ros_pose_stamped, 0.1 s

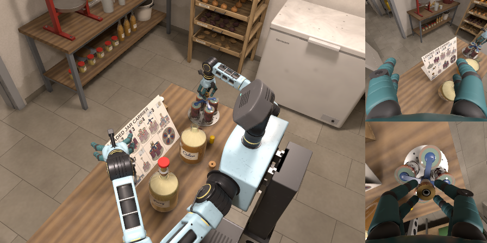R 456 -517 944, -1 0 -100, -43 -90 1, 30, tips 18 -23 132, 19 23 131, -19 23 131, -19 -23 131. L 471 240 1306, 63 -53 -57, -64 -77 0, 112, tips 19 66 131, 19 -66 131, -19 -66 131, -19 66 131. Base. Camera -42 688 2198, 31 -57 -76, -86 -51 4
right_pose: {position: {x: 0.4559, y: -0.5171, z: 0.9439}, orientation: {x: 0.975, y: -0.221, z: -0.003, w: 0.002}}
right_gripper: {position: 0.0303}
right_thumb: {thumb_x: 0.0185, thumb_y: -0.0232, thumb_z: 0.1316}
right_index: {index_x: 0.0186, index_y: 0.0233, index_z: 0.1311}
right_middle: {middle_x: -0.0186, middle_y: 0.0229, middle_z: 0.1313}
right_ring: {ring_x: -0.0186, ring_y: -0.0235, ring_z: 0.1312}
left_pose: {position: {x: 0.4709, y: 0.2405, z: 1.3058}, orientation: {x: 0.833, y: -0.305, z: 0.435, w: 0.157}}
left_gripper: {position: 0.1117}
left_thumb: {thumb_x: 0.0186, thumb_y: 0.0661, thumb_z: 0.1310}
left_index: {index_x: 0.0186, index_y: -0.0661, index_z: 0.1310}
left_middle: {middle_x: -0.0186, middle_y: -0.0661, middle_z: 0.1310}
left_ring: {ring_x: -0.0186, ring_y: 0.0661, ring_z: 0.1310}
base: {forward: 0.0000, left: 0.0000, turn_left: 0.000}

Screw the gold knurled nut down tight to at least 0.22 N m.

right_pose: {position: {x: 0.4558, y: -0.5179, z: 0.9442}, orientation: {x: 0.997, y: 0.079, z: -0.002, w: -0.002}}
right_gripper: {position: 0.0302}
right_index: {index_x: 0.0186, index_y: 0.0238, index_z: 0.1309}
right_middle: {middle_x: -0.0186, middle_y: 0.0228, middle_z: 0.1313}
right_ring: {ring_x: -0.0186, ring_y: -0.0240, ring_z: 0.1308}
left_pose: {position: {x: 0.4706, y: 0.2405, z: 1.3058}, orientation: {x: 0.833, y: -0.305, z: 0.435, w: 0.157}}
base: {forward: 0.0000, left: -0.0001, turn_left: 0.000}
